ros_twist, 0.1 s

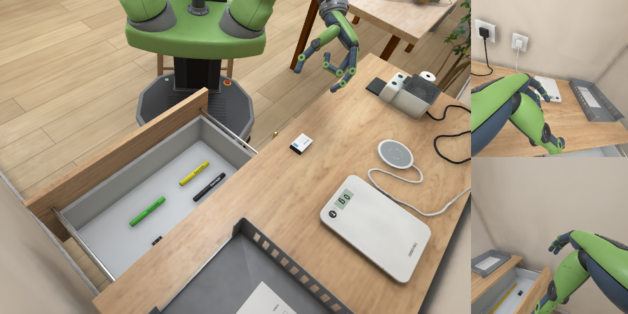R 452 -316 494, 57 47 -68, 77 -58 25, 118, tips 15 -28 141, 23 110 144, 6 110 144. L 618 274 420, 60 -50 -63, -63 -78 2, 50, tips 15 4 145, 15 -88 144, 6 -33 81. Camera 1145 8 845, -57 13 -81, 6 99 12

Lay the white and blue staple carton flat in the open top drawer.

right_twist: {linear: {x: 0.000, y: 0.000, z: 0.000}, angular: {x: 0.00, y: 0.00, z: 0.00}}
right_gripper: {position: 0.118}
right_thumb: {thumb_x: 0.000, thumb_y: 0.000, thumb_z: 0.000}
right_index: {index_x: 0.000, index_y: 0.000, index_z: 0.000}
right_middle: {middle_x: 0.000, middle_y: 0.000, middle_z: 0.000}
left_twist: {linear: {x: -0.010, y: 0.049, z: -0.127}, angular: {x: 0.03, y: 0.07, z: 0.09}}
left_gripper: {position: 0.043}
left_thumb: {thumb_x: 0.000, thumb_y: 0.000, thumb_z: 0.000}
left_index: {index_x: 0.000, index_y: 0.042, index_z: 0.000}
left_middle: {middle_x: 0.000, middle_y: 0.000, middle_z: 0.000}
